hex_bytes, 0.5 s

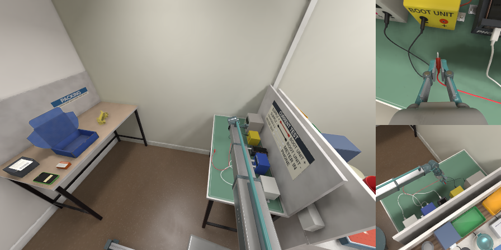R 459 803 828, 45 88 15, 4 15 -99, 10. Base. Camera 877, 0 63 78, 100 0 0

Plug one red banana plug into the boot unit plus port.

9347F5949735898A24FFB800800800
